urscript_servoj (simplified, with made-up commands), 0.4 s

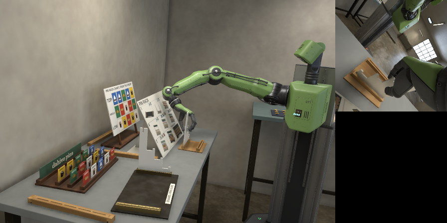R joints -54 119 53 96 17, 418 -499 100, 26 25 -93, -40 91 13, 24, tips 15 27 125, 21 66 126, 4 66 125, -12 67 122. Torso joints 568. Base. Camera 1708 306 552, -79 -57 -23, -60 80 7
servoj([-0.9397, 2.0805, 0.9178, 1.6733, 0.2929])
rq_move(191)
set_thumb([0.015, 0.027, 0.125])
set_index([0.021, 0.066, 0.126])
set_middle([0.004, 0.066, 0.125])
set_ring([-0.012, 0.067, 0.122])
set_torso([0.568])
set_base([0.000, 0.000, 0.0000])

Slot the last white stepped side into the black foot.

servoj([-0.9638, 2.0865, 0.9627, 1.5856, 0.2667])
rq_move(190)
set_middle([0.004, 0.067, 0.125])
set_base([0.000, 0.000, 0.0005])
